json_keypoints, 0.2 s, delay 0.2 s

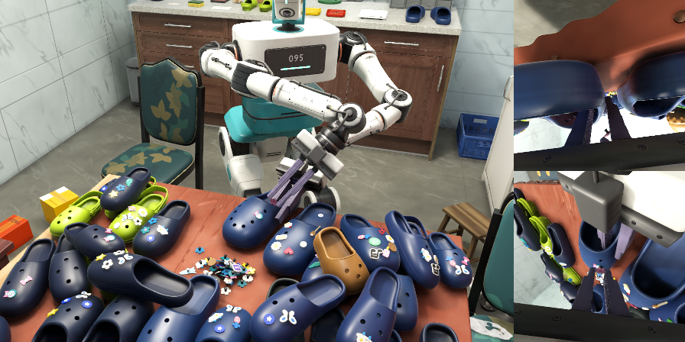R 619 -215 104, 10 -74 -67, 63 57 -53, 18. L 598 -214 38, 58 -73 -36, 78 62 0, 24. Camera 1475 -512 732, -82 24 -52, 28 96 0
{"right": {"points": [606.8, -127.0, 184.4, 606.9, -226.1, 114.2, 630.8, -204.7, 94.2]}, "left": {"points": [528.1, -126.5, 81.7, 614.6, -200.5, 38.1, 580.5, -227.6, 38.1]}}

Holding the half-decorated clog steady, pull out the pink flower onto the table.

{"right": {"points": [607.0, -116.2, 196.1, 614.9, -212.6, 124.4, 627.9, -201.6, 113.9]}, "left": {"points": [528.3, -126.4, 81.8, 614.9, -200.4, 38.2, 580.8, -227.5, 38.2]}}
